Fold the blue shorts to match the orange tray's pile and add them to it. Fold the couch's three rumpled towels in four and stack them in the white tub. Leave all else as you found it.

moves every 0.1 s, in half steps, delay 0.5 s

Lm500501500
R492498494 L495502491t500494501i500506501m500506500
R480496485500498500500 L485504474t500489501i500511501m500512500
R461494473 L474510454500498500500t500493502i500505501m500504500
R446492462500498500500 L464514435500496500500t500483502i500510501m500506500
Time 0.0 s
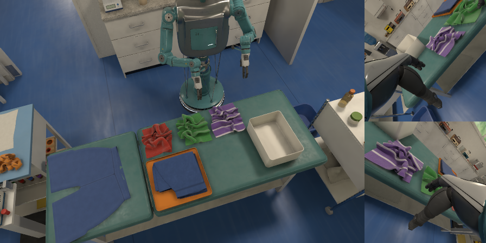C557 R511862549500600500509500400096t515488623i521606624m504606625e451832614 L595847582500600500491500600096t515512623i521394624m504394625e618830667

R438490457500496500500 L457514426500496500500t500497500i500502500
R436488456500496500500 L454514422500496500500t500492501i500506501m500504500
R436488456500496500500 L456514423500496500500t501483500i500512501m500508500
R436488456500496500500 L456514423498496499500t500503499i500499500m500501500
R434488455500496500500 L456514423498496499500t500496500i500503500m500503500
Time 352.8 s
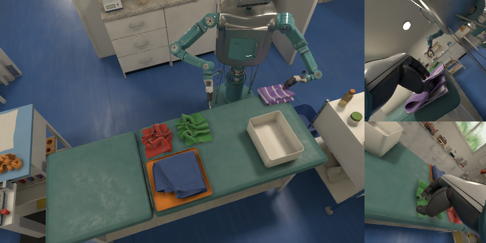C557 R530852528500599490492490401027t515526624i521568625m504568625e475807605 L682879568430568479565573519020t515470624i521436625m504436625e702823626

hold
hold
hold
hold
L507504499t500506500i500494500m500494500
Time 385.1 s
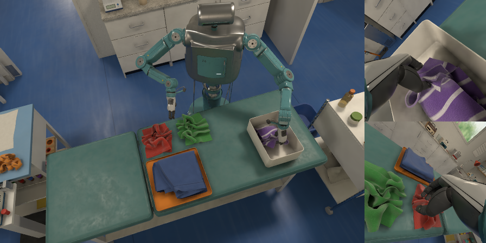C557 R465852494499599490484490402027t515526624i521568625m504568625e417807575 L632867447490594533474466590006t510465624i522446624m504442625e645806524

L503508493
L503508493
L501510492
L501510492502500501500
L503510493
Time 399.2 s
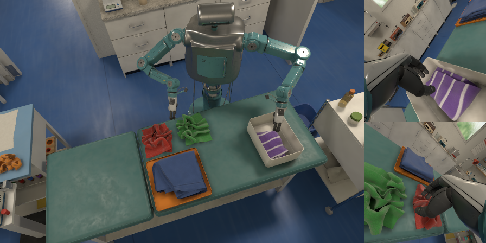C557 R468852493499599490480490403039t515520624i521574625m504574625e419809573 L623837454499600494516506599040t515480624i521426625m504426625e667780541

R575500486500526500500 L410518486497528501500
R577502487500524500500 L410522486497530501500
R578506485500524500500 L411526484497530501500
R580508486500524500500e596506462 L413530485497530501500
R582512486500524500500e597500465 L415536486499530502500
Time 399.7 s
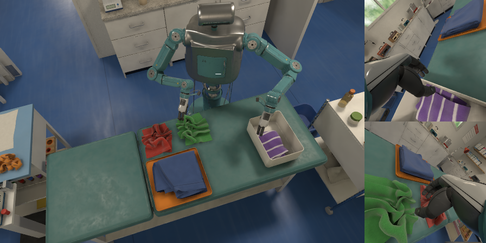C557 R487852490496599491457490410042t515519624i521575625m504575625e442822556 L597840449497600493543507590042t515482624i521425625m504425625e653801529

R582512485500524500500e597494471 L417538487499528502500
R575514486500522500500e588488476 L426536491499524502500
R564512488500518500500 L438532492497522501500
R549510492500512500500 L453526493497516501500
R535506493498508499500 L467520497500512500500
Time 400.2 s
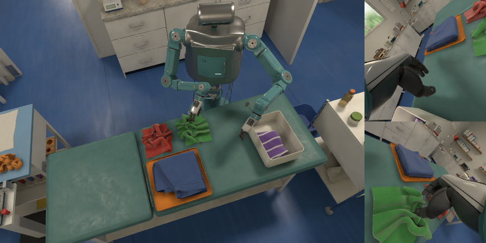C557 R507853486494600492437490423042t515519624i521575625m504575625e468825545 L574847445494600493565509575042t515482624i521425625m504425625e638809519

R519504497498504499500 L481510499500506500500
Re502494494
R500500500
hold
hold
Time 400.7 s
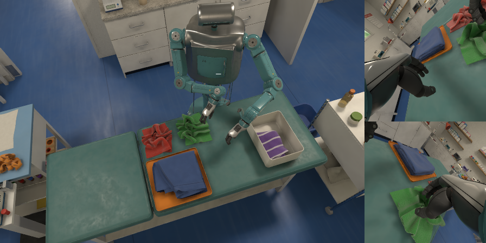C557 R524856483492600494426490434042t515519624i521575625m504575625e487823541 L557856443492600494579510561042t515482624i521425625m504425625e626813514

hold
B499501499
B493503490
B483507474
B473512458
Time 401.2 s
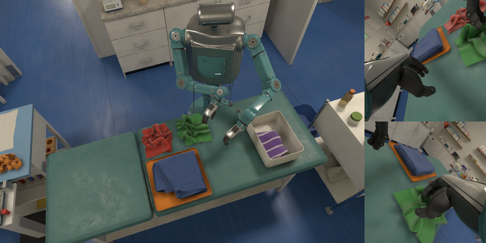C557 R526857482492599493425490435042t515519624i521575625m504575625e487822541 L556856443492600494580510560042t515482624i521425625m504425625e626813514

B465516445
B461518438
B461518438
B465516445
B472512456
B482507472
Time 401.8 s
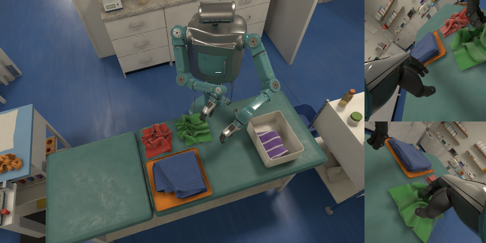C557 R521857492492600494419490442042t515519624i521575625m504575625e488822557 L547857450492600495585510552042t515482624i521425625m504425625e623813514

B493503489
hold
hold
hold
hold
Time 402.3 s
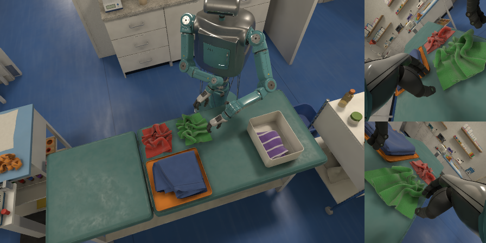C557 R513856514491599496409490460042t515519624i521575625m504575625e493822582 L530856468491600496594510534042t515482624i521425625m504425625e618813515

hold
R500504500 L500504500
R496526498e490498498 L496526498
R492550499e482494497 L492550499
R488562497e481490494 L488564497
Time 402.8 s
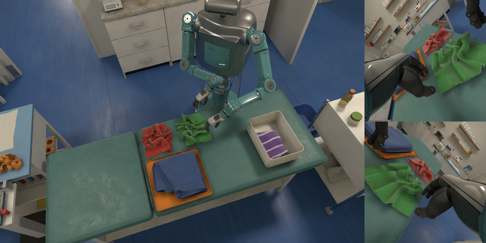C557 R513857515491599496409490461042t515519624i521575625m504575625e493822582 L530856468491600496594510533042t515482624i521425625m504425625e618813514

R488562497e483490493 L488564497
R490564498e489490491 L490564498
R490558498e493490491 L492560499
R494536500501502498500e496492494 L494538498
R498512499 L498514499500502500500
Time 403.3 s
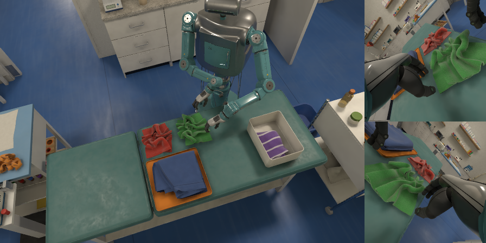C557 R512864515491599496409490461042t515519624i521575625m504575625e491821581 L529863468491600497594510533042t515482624i521425625m504425625e615815516

hold
L500498500500500500500
hold
hold
R499510502 L501510498
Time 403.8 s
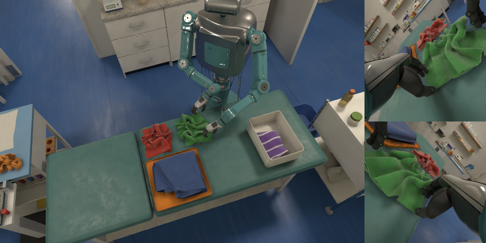C557 R510877514491600496408490462042t515519624i521575625m504575625e489819580 L526877467491600497594510533042t515482624i521425625m504425625e609818518

R499520502 L501518498
R499524502 L499524497
R500522500499498502500 L498524499
R500522500 L498522499
R499520502 L501520498
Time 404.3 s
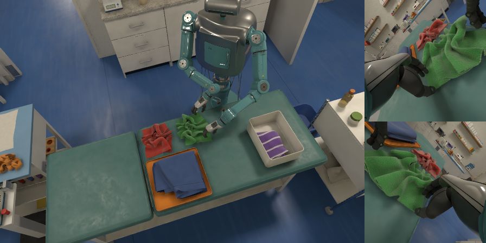C557 R510877514491600496408490461042t515519624i521575625m504575625e489819580 L526877467491600497594510532042t515482624i521425625m504425625e609818518

R499512502 L501512498
L500504500
hold
hold
R500506500 L500504500
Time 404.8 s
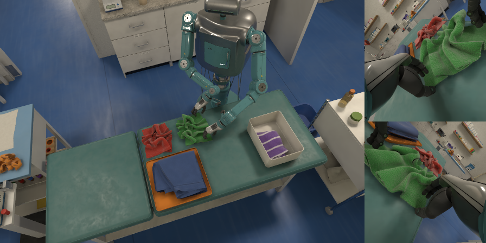C557 R510883515490599496409490461042t515519624i521575625m504575625e492820581 L526883467491600497594510532042t515482624i521425625m504425625e606819519

R500512500499500497500 L500510500
R500516500 L498514499
R498514499 L498512499
L500514500
R497510501 L502512501
R497508501t501501500i500499500 L502510501t500498500m500501500
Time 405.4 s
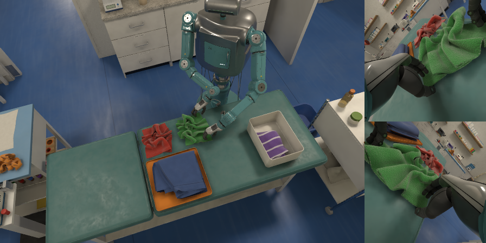C557 R510884515490599496409490461042t515519624i521575625m504575625e492820581 L526884467491600497594510532042t515482624i521425625m504425625e606819519

R497506501t501506500i500496500m500498500 L502508501t500492499i500503500m500502499
Rt502512498i500493499m500496499 Lt501486498i500508499m500505499
Rt502516497i500491498m500495499 L502506501t501479496i500512498m500506498
Rt501499500i500502500m500499500 Lt501479496i500510498m500506499
Rt500492502i500505501m500501501 Lt499507501i500495501m500498501
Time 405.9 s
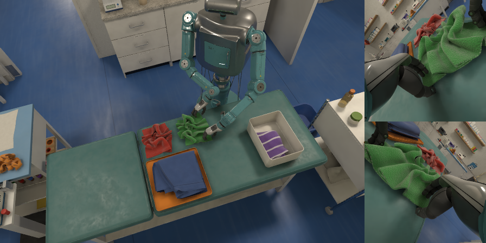C557 R510885515492600495408491461041t514519624i521575625m504576625e492821581 L526885467491600497594510532043t515483624i521425625m504425625e605819519

R498502499t499493502i500504501 L500502500t499509503i500496502m500498502
R496504498499500502500t500501500i500498500m500500501 L498504499499498502500t499504502i500499501m500500501
R496506498t500510498i500491498m500497499 L496506498t500494499i500506499m500503499
R494506500500500504500t502519495i499485497m500493498 L496508500499500502500t501487497i500510498m500505499
R492504499t503527491i499482495m500490497 L494506500t501481494i500512497m500507498
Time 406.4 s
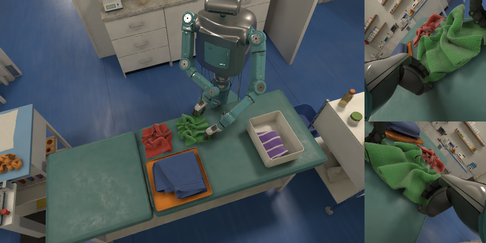C557 R510886515492600496408491461026t516529623i521569624m504571624e492821581 L526886467491600497594510532016t517464621i521435624m504431624e605820519

R494502498498500504500t502522492i499486496m500491498 L492504499498500504500
R496504498498500504500t501514494i500488496m500492498 L494504500498500504500t502483493i499512496m501507498
R496504498498500504500t501511496m500494499 L496506500498500504500t501487495
R494504498498502504500t502513495i500487496m500494499 L496506498498502504500t502483493i499514495m500506498
R494504498498502506500t501512495 L498506499498502506500t502482493i500514495m500506499
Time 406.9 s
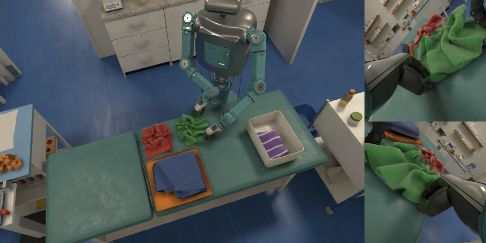C557 R509886514490599495409489461012t517538621i521562623m504568624e492821581 L526886466490599496594511533016t516466622i521437624m504433624e604820520

R494504498498500506500t501515494i499485495m500494499 L498506499500500506500t502481492i500515495
R494506498497500507500t501514494 L496506500500500506500i499517494m500506498
R493506497497500507500t502517492i499484493m500494498 L496508500498500506500t502480491m500507498
R494504498496500509500t502516492i500486494m501495499 L496508500497500507500i499518493
R494504498496500509500t502517492i500485494 L496506500496500509500
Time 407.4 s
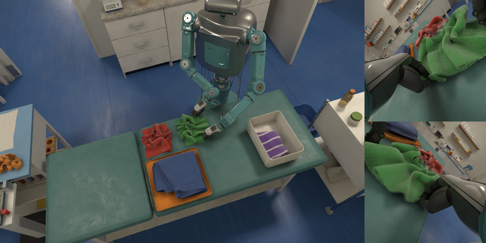C557 R507886514487599494409485462000t517546619i521558623m504559623e493821581 L524886466486599495593515532003t516458620i521440623m504439623e604821520

R493504497495500511500m500495499 L496506500495500511500t502479490i499519493m501507497
R493504497496500509500t502519491i499484493m500495498 L494506500496500509500
R491506496m500495498 Lt502478490m500508497
R491504496t502520490i497483493m500495498 L494504500i500519492
Ri495485494 Lt503477489i500519492
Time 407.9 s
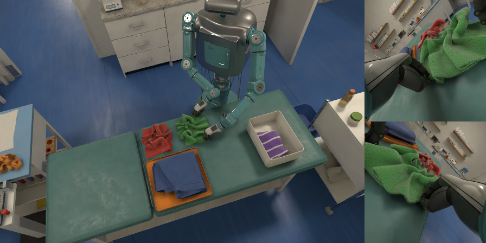C557 R507886513479597491410477462000t517547620i521555623m504555622e496821581 L523886465479597492592523532002t517458621i521440624m504440624e604822522

Ri496487494m500495499
R497504501i497486493m501495498 Lm501508496
R500506500t504515492 Li499520492
Ri495489495m501494498
Lt502476489
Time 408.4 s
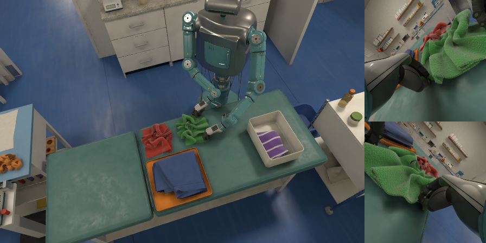C557 R505886513475596489412472462000t515552619i524551623m504553622e497821581 L522885465474596490591528532002t516458621i521441625m504441624e605823523

Ri496489494
Rt504514492i497487493m500493497
R499504502 L496504500m500509496
R499498502501500498500 L497498501
R499492502502500496500i497488494 L497492501501500498500
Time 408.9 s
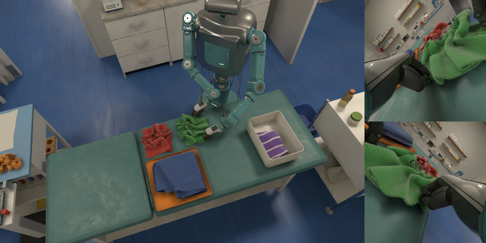C557 R505886513475596488412472463000t515555618i523548623m504553623e497821581 L522885465474596490591528532002t517458622i524442625m505441624e604823523

R501480503503500497500 L498482499502500496500t502476488
R501470503503500497500i497488494 L498472499502500496500i495520491
R500470500502500496500 L500470500502502496500
R498482499502500496500 L500480500502502496500
Rt504513493
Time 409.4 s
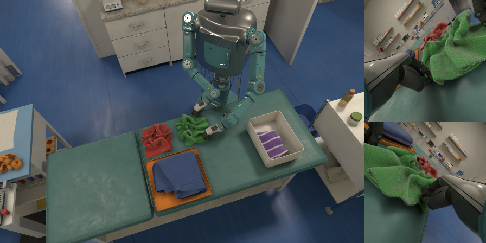C557 R505885513476596489411473462000t514556618i522548622m503552623e495821581 L522885465475596491591527532001t517458622i525441625m505442624e605823522

hold
R500500500t504512494i497490495m501494497
Rt502505497i498495498m501496498
Rt501498500i500498500m501499500
R502494501501500498500t501491503i503502503m501500501
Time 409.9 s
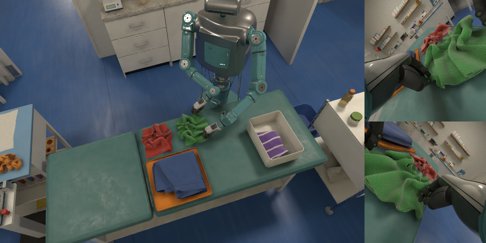C557 R505880513478597491411476462000t515556618i523546622m503552623e492820581 L522879465478597492592524531001t516458622i523441625m505442624e607821520

R509484504502502494500t499487504i501505503m500502501
R513474505504504491500t499488503m500502501
R515472506505506489500t498490502i501502500m500502501
R513472505504506491500i501503500e488486488
R514472508504504491500i502504501e484478482
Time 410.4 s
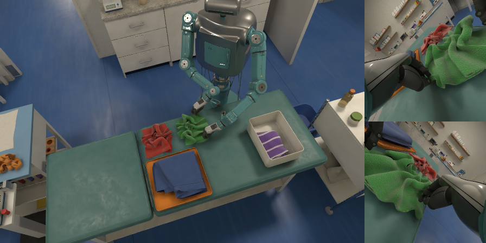C557 R505879513479597491411477462000t514555618i523548624m504553624e491820581 L522879465477597492592524531001t516458622i523441625m505442624e607821520

R510476506503504493500t497492502i502505501e486480486
R506486502502502494500
Ri502506502
Rt496492502
Ri503507502
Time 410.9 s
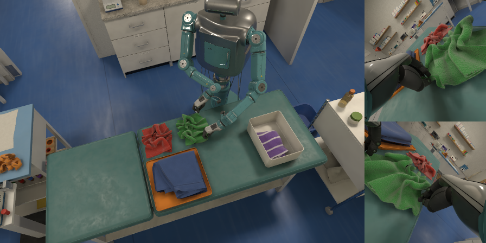C557 R509872515487599495407486465000t514551617i523548625m504551624e489817579 L522879465477597492592524531001t516458622i523441625m505442624e607821520

Rt496491502
Rt496490502i503512503m499506502
Rt494477505i503526504m499515505
Rt494455506i502543501m498536506
Rt499450502i500545497m501543502
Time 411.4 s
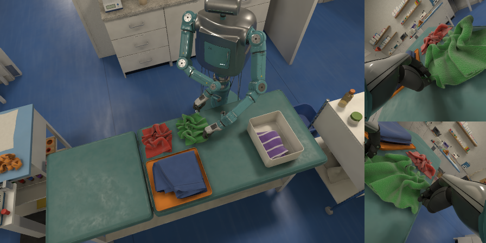C557 R510870515489599496407488466000t514551616i524548625m504551624e488816578 L522879465477597492592524531001t516458622i523441625m505442624e607821520

Rt503461499i501531496m501539497
Rt502481498i498515496
Rt501492499i496508497
Rt501497500m501503499
Rt501497500i497503499
Rt503501502i498499501
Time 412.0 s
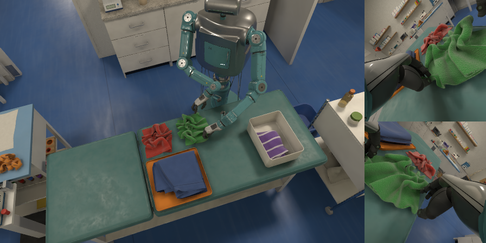C557 R510870515489599496407488466075t509502623i527594628m503590629e488816578 L522879465477597492592524531001t516458622i523441625m505442624e607821520

R500502500t502514502i499489502m500494500
R498504499t502519502i499484502m500489500
R496508500m500489500
R496510500t501512500i499491499m500489499
R494512500501500498500t501510500i499492499m500489499
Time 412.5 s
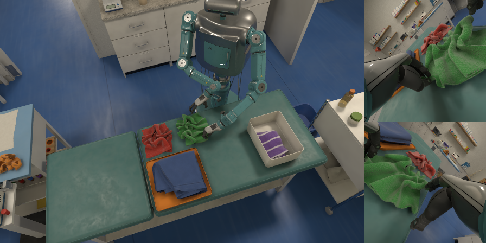C557 R510870515489599496407488466096t512489622i523605624m504606626e488816578 L522879465477597492592524531001t516458622i523441625m505442624e607821520

R494512500t501504500i500491499m500488500
R494514500503500499500t500503500i500495500m500488500
R496514500t500502500i500495500m500495500
R498512499501500498500t500499500i500499500m500499500
R498512499t500506500i500495500m500499500
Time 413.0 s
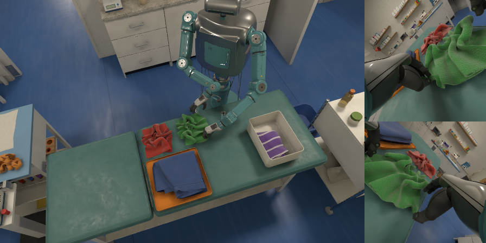C557 R509872515489599496407488466065t515509624i521587626m504592625e488817578 L522879465477597492592524531001t516458622i523441625m505442624e607821520

R498512499501502498500t500501500i500499500m500498500
R500512500t500506500i500496500
R500512500t500499500i500501500
R500514500
R500512500
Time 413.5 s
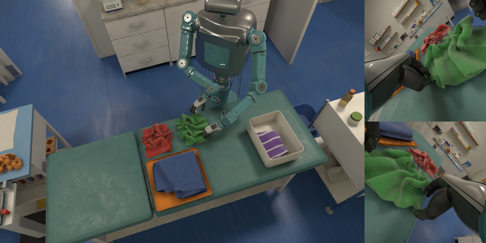C557 R508876515491600497407490465052t515513624i521579625m504581625e488817579 L522879465477597492592524531001t516458622i523441625m505442624e607821520

R500512500
R500512500
R502512501
R502508501
R500506500
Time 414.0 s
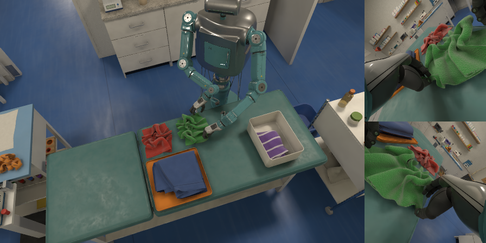C557 R508879515491600498406491466047t515516624i521578625m504579625e489818579 L522879465477597492592524531001t516458622i523441625m505442624e607821520

R500504500
hold
hold
hold
R501504498
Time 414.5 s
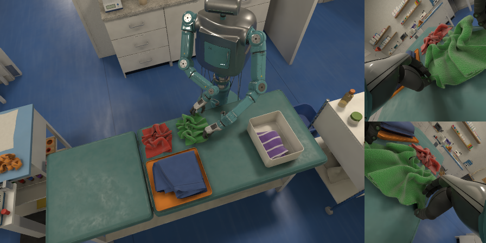C557 R508882515491600498406491466048t515516624i521578625m504579625e490819580 L522879465477597492592524531001t516458622i523441625m505442624e607821520

R500506496498498499500
R500508494
R500508496
R501506498
hold
hold
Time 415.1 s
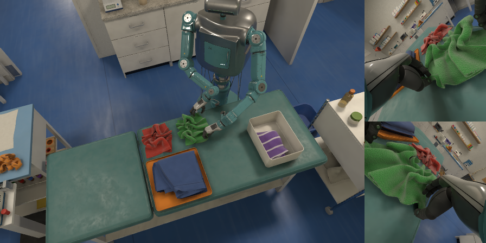C557 R508883515491600497406491466048t515516624i521578625m504579625e491819580 L522879465477597492592524531001t516458622i523441625m505442624e607821520

hold
R501504498
R501510498
R500514500
R500512500
